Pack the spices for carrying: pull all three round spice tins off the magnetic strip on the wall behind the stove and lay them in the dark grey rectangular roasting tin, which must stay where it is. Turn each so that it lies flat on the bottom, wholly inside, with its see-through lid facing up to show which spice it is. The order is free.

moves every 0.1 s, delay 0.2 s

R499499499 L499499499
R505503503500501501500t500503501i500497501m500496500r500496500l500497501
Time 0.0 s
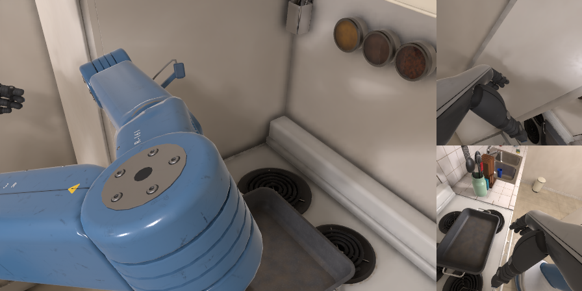C537 R481647405517592536539528412136t521485675i530648677m506649678r482650673l460647646e489561308 L353649494595526484488487402136t521515675i530352677m506351678r482350673l460353646e227708423

R514509510501503504500t500507501i500493501m500493500r500493500l500495503
R524515518502506507500t500510501i500490501m500490500r500490500l500493504
R531519524502508509500t500510500i500490500m500490500r500490500
R534521530503509510500t500510500i500491500m500489500r500490500l501494503
R535522534504510510500t500510500i500490500m500489500r500490500l501494503
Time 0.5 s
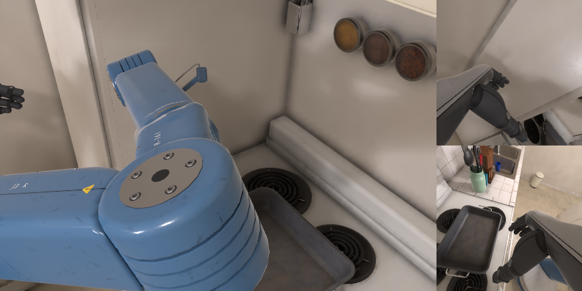C537 R488652410512592537531532410125t521494677i530639678m506640678r482641673l460641649e491564310 L353649494595526485488487402136t521515675i530352677m506351678r482350673l460353646e227708423

R535521536504512511500t500506500i500496500m500495500r500495500l500492503 L498499499
R535518538505513512500t500505500i500496500m500495500r500495500l500497501
R533516538507513512500t500505500i500499500m500499500l500497501
R531514537508512512500t500515501i500493501m500496500l500498501
R528511534508512512500t500501500i500499500m500499500
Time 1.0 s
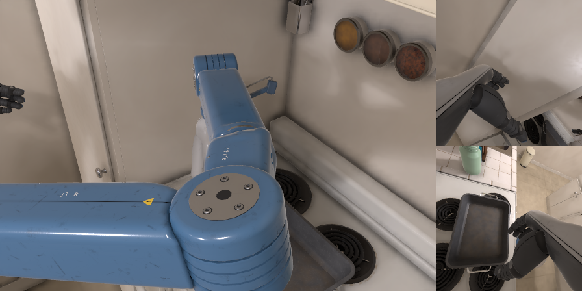C537 R507663430499591541504541409102t521505677i530628678m506628678r482629673l461632653e501582322 L353649494595527485488487402136t521515675i530352677m506351678r482350673l460353646e227708423

R526508531508512512500t500496500
R524507529508513512500i500502499
R523505527509513512500
R521503524509512512500
R521501521509512512500
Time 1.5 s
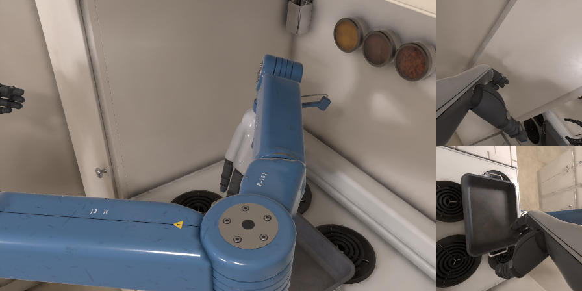C537 R521669447488584554473549417098t521507677i530626678m506626678r482628673l461630654e506604334 L353649494595527485488487402136t521515675i530352677m506351678r482350673l460353646e227708423

R519501519509512512500
R518500517510512512500
R518499515510511512500
R518498513509511513500
R517497512509512513500
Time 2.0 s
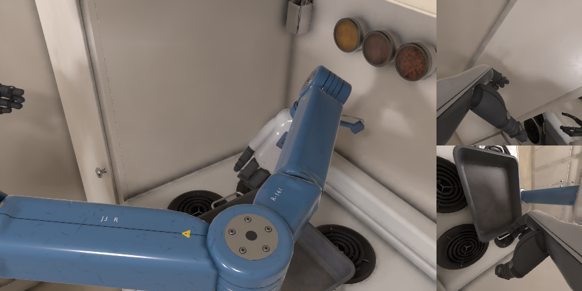C537 R532670459482570569445551434099t521506677i530626678m506626678r482628673l461630654e507615341 L353649494595526485488487402136t521515675i530352677m506351678r482350673l460353646e227708423

R516497511509512513500
R515496509509511513500
R515496508509511513500
R515496507509512512500
R515495505509512513500
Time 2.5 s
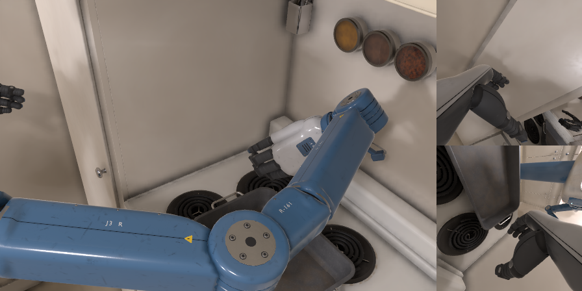C537 R542668466482554582421542455099t521506677i530626678m506626678r482628673l461630654e506623346 L353649494595526484488487402136t521515675i530352677m506351678r482350673l460353646e227708423

R514495504509511513500
R514495503509511513500
R514495502509512513500
R513493501509512513500
R513493500509511513500
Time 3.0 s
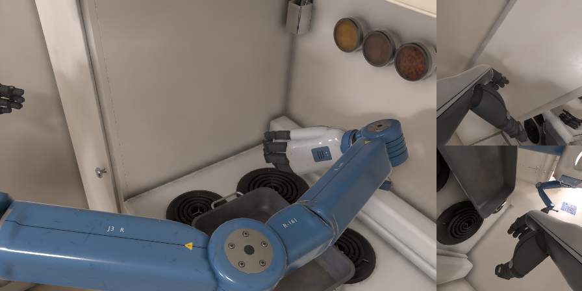C537 R551666470489537592406525478099t521506677i530626678m506627678r482628673l461630654e506628347 L353649494595526484488487402136t521515675i530352677m506351678r482350673l460353646e227708423

R513493499509511513500
R513493499509512513500
R513491498509512513500
R513491496509512512500e498507490
R513491496509512512500
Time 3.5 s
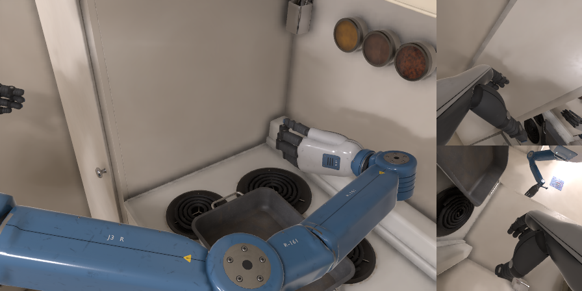C537 R560662471502522598400502501099t521506677i530626678m506627678r482628673l461630654e504633344 L353649494595526484488487402136t521515675i530352677m506351678r482350673l460353646e227708423

R513490495509512513500
R512490495509512513500
R512490495509513512500
R512490494509513512500
R512489493509513512500
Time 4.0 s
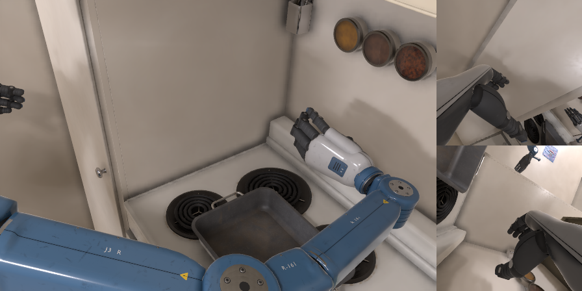C537 R569657469519510598405476521099t521506677i530626678m506627678r482628673l461630654e503636337 L353649494595526484488487402136t521515675i530352677m506351678r482350673l460353646e227708423

R512489493509513512500
R512489493509513511500
R513488493510513511500
R512488493510513511500
R512489493510513511500
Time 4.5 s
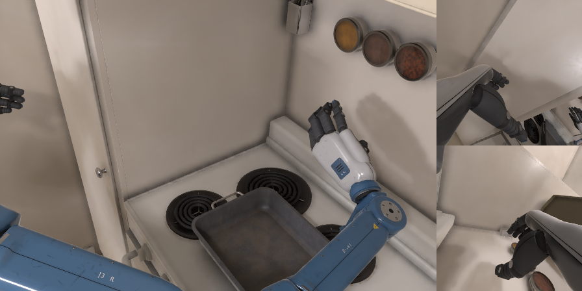C537 R578652466541503591420452537099t521506677i530626678m506627678r482628673l461630654e499645327 L353649494595526484488487402136t521515675i530352677m506351678r482350673l460353646e227708423

R512489493510513510500
R511489494510514510500
R511490495510514510500
R511490496511514510500
R510490498511514509500
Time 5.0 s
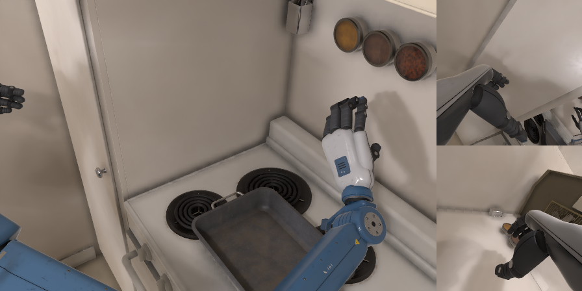C537 R587647463561500579443431544099t521506677i530626678m506627678r482627673l461630654e491660323 L353649494595526484488487402136t521515675i530352677m506351678r482350673l460353646e227708423

R509491500511514509500
R508492501511513508500
R506494502510511507500
R504495504509510506500
R503495504507509505500
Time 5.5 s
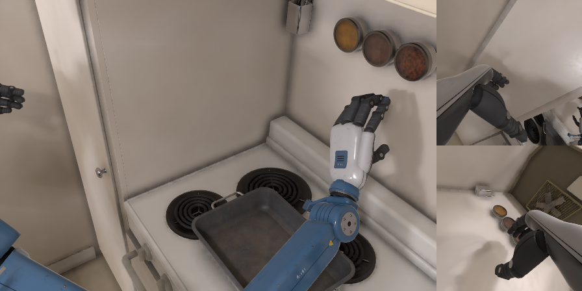C537 R595644461578500562467415541099t521506677i530626678m506627678r482627673l461630654e481679332 L353649494595527484488487402136t521515675i530352677m506351678r482350673l460353646e227708423

R501496504505506503500
hold
hold
hold
R498497499
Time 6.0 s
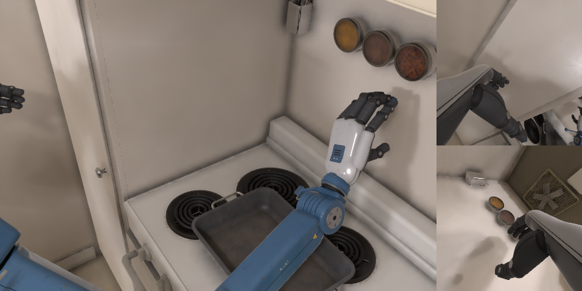C537 R597644463584501554477409536099t521506677i530626678m506627678r482627673l461630654e473690345 L353649494595526484488487402136t521515675i530352677m506351678r482350673l460353646e227708423

hold
hold
R497496499
R497495498
hold
hold
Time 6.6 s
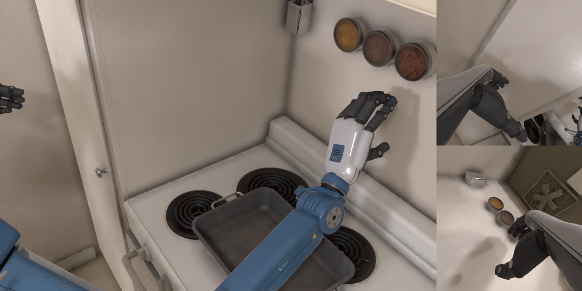C537 R597643463584500554477409536099t521506677i530626678m506627678r482627673l461630654e473690345 L353649494595526484488487402136t521515675i530352677m506351678r482350673l460353646e227709423

hold
R498497499 L498498499
R498492499e501494503 L498493499e502494501
R498485499e501487503 L498487499e502487501
R498478499e501480503 L499480499e502481502
R499474499e502477502 L499476499e502478504
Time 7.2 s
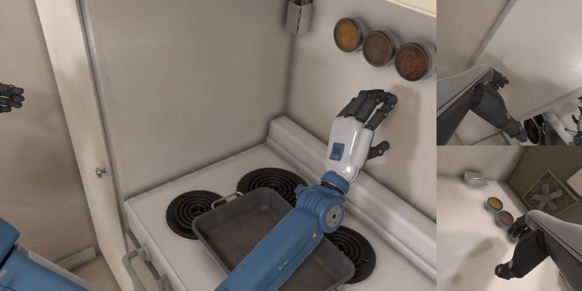C537 R597641462584500554477410536099t521506677i530626678m506627678r482627673l461630654e473690345 L353647494595526484488487402136t521515675i530352677m506351678r482350673l460353646e227708423

R499471499e503476502 L498472499e503476506
R498473499e502477502 L498474499e502478504
R498477499e501478502 L499477499e502479502
R498477499e501478502 L499479499e502479501
R499477499e501478503 L499478499e502479501
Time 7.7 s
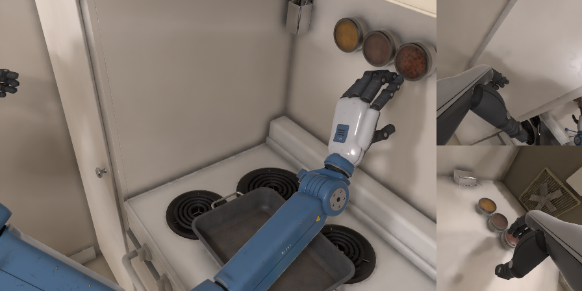C537 R597629462584500554477410536099t521506677i530626678m506627678r482627673l461630654e473678345 L353635494595526485488487402136t521515675i530352677m506351678r482350673l460353646e227697424

R498477499e501478503 L498478499e501479501
R498476499e501478502 L498477499e502478502
R498477499e501478502 L498479499e501479501
R499477498e501478503 L498479499e502479501
R498478499e501479503 L499479499e502479501
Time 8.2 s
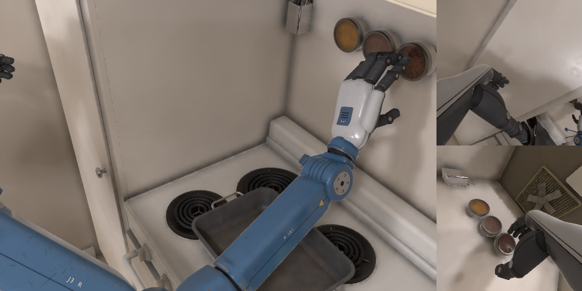C537 R597617462584500554477409536099t521506677i530626678m506627678r482627673l461630654e473667345 L353624494595526484488487402136t521515675i530352677m506351678r482350673l460353646e227685424

R498477499e501478503 L499478499e502479501
R498480499e500479503 L498481499e501480498
R499486499e500482503 L498487499e500484496
Re500491503
hold
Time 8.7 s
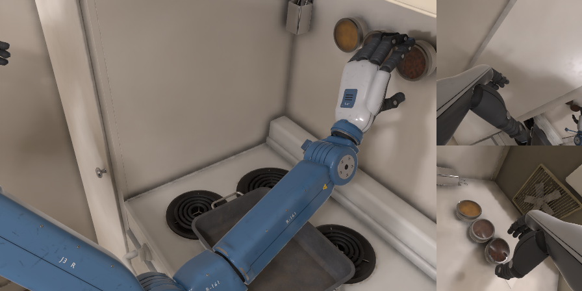C537 R597607462584500554477410536099t521506677i530626678m506627678r482627673l461630654e473656345 L353614494595526484488487402136t521515675i530352677m506351678r482350673l460353646e227674424

hold
hold
R498497498
R498497499
R503497504
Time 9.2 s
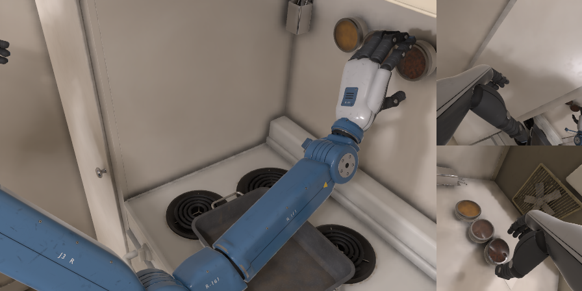C537 R597607463584500554477410536099t521506677i530626678m506627678r482627673l461630654e473654345 L353613494595526484488487402136t521515675i530352677m506351678r482350673l460353646e227672423

R509496510
R514496515
R517496517501499501500
R519497516
R519497513500500500500
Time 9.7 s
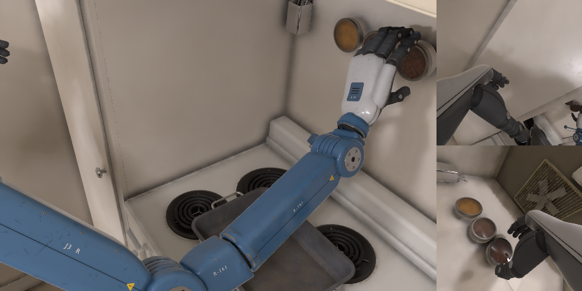C537 R602606467584500554477409536099t521506677i530626678m506627678r482627673l461630654e476651350 L353613494595526485488487402136t521515675i530352677m506351678r482350673l460353646e227672423

R516497510
R513497508t500501500i500498500m500498500r500498500l500495501
R508497505t500504500i500494500m500495500r500495500l500492501
R504498503t500508500i500491500m500492500r500492500l500490501
Rt500510500i500490500m500490500r500490500l500490500
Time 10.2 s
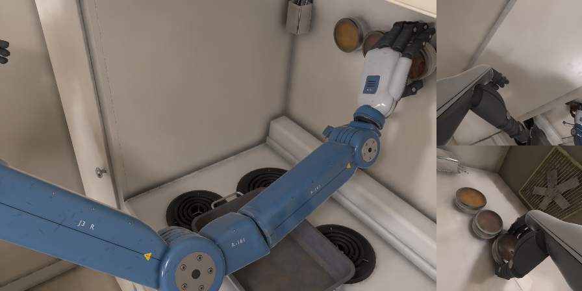C537 R611606474584500555477409535097t521507677i530625678m506626678r482626673l461626655e482643359 L353613494595526484488487402136t521515675i530352677m506351678r482350673l460353646e227672423

Rt500511500i500490500m500488500r500489500l500496500
Rt500498500i500495500m500489500r500495500l500496500
R500497500i501500500m500495500r500495500l500497500
Rt500504500i500499500m500501500r500496500
Rt500514500i500496500m500501500
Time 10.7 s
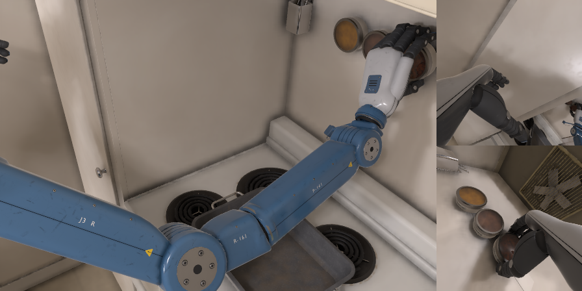C537 R612606474584499555477409535082t522510677i530614678m506613678r482613673l461615655e483642360 L353613494595526484488487402136t521515675i530352677m506351678r482350673l460353646e227672423

Rt501521499i500493500m500499500
R500498500t501520499i500491500m500497500
Rt501519499i500489499m500494499r500499500l500499500
R497497498t501519499i499488499m500493499r500498500l500498500
R493497496
R488497493
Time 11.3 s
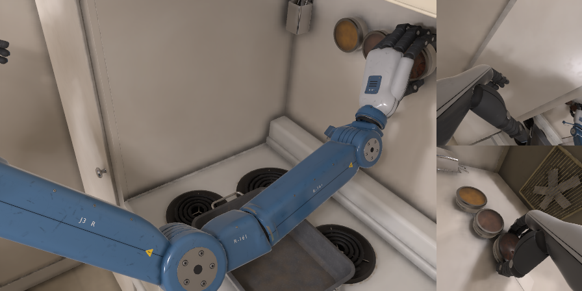C537 R612606474584499555477409535080t522513677i530614678m506614678r482609673l461612655e483642360 L353613494595526484488487402136t521515675i530352677m506351678r482350673l460353646e227672423

R484496489
R483496488
R484497489
R488498492
R491498494 L499499500
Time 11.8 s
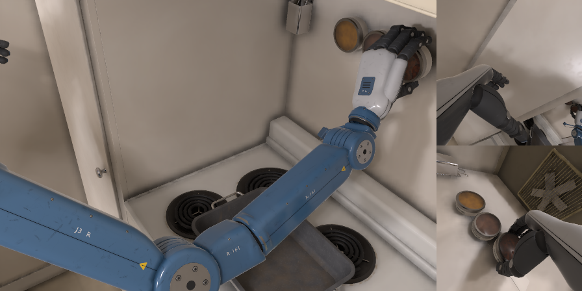C537 R607606471584500554477409535079t522513677i530614678m506614678r482608673l461611655e480647355 L353613494595526484488487402136t521515675i530352677m506351678r482350673l460353646e226672423

hold
hold
hold
hold
R489500493
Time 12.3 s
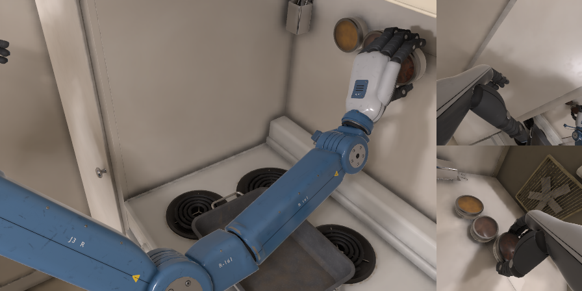C537 R603606469584500554477409535079t522513677i530614678m506614678r482608673l461611655e478649352 L353613494595526484488487402136t521515675i530352677m506351678r482350673l460353646e227672423

R479503488500500501500
R470509485498500503500
R465512484497501505500
R460518484496501509500
R457523485494502512500
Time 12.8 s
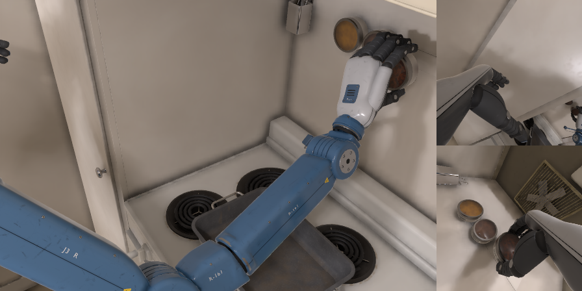C537 R597609465584503554479409536079t522513677i530614678m506614678r482608673l461611655e473654347 L353613494595526484488487402136t521515675i530352677m506351678r482350673l460353646e226672423

R458525486492502515500
R460526487492502516500
R462526488492502517500
R463527489491502518500
R464527490491502518500e477513498
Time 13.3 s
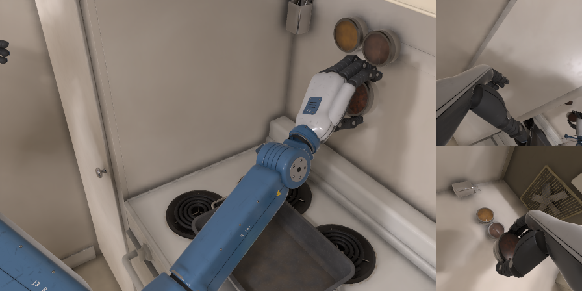C537 R576623458582529550502412547079t522513677i530614678m505614678r482608673l461611655e456667336 L353613494595526484487487402136t521515675i530352677m506351678r482350673l460353646e227672423

R464529491491502517500e479512501
R465531492491502517500
R466531492491502518500
R468531492491502518500
R468532492490502518500
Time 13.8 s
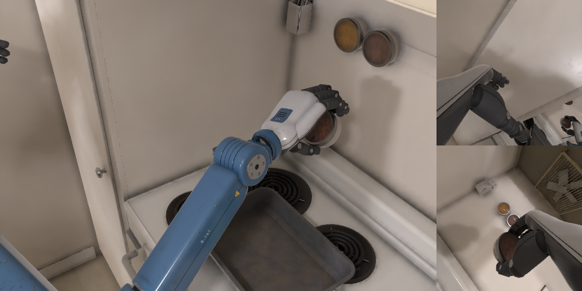C537 R556641453569560540530426559079t522513677i530614678m506614678r482608673l461611655e443674333 L353613494595526484488487402136t521515675i530352677m506351678r482350673l460353646e227672423

R469533493490502518500
R470534494490502518500
R471535495490503518500
R472536495490503518500
R474538495490502519500t500519499
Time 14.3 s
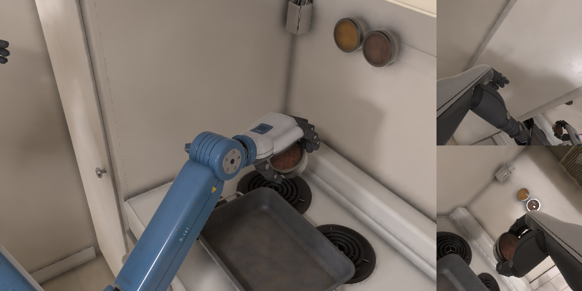C537 R539660448547584526553449568079t522513677i530614678m505614678r482608673l461611655e437677334 L353613494595526484488487402136t521515675i530352677m506351678r482350673l460353646e227672423

R475539495491502519500
R477541495491502518500
R477544496491502517500
R479547497492501514500
R482549497494501511500
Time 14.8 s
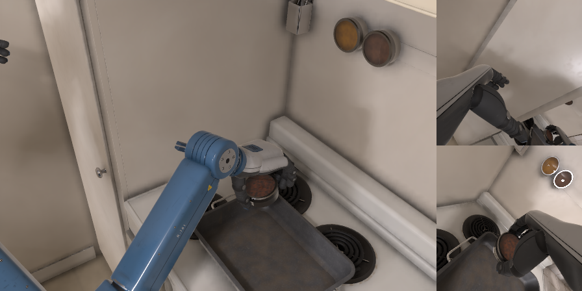C537 R524682445518598510568481571079t521513677i530614678m505614678r482608673l461611655e435678337 L353613494595526484488487402136t521515675i530352677m506351678r482350673l460353646e227672423

R488548497496501507500
R493544498
R497536499500500501500
R499528499500500500500
R499520499
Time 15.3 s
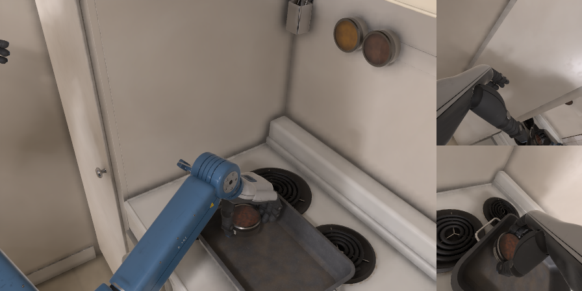C537 R516708443500600500571500570079t521513677i530614678m505614678r482608673l461611655e430680338 L353613494595526484488487402136t521515675i530352677m506351678r482350673l460353646e227672423

R499513499
R498512498
hold
hold
hold
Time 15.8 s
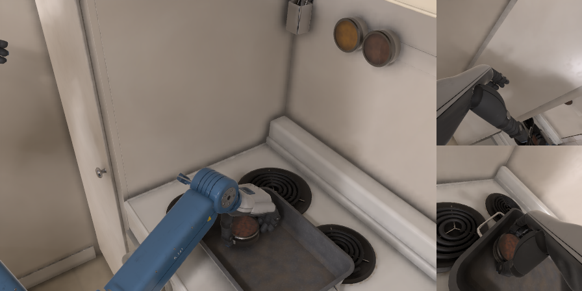C537 R516716444502600501571498570079t521513677i529613678m505613677r482608673l461611655e427681337 L352613494595526484488487402136t521515675i530352677m506351678r482350673l460353646e227672423

R499504498t501515499i500492499m500496500
R499499498t500505500i500498500m500499500
R499498498t500499500i500500501m500500499
Ri500500501m500500499r500501500l500501500
R499500499t500499500i500501500m500501500r500502500l500502500
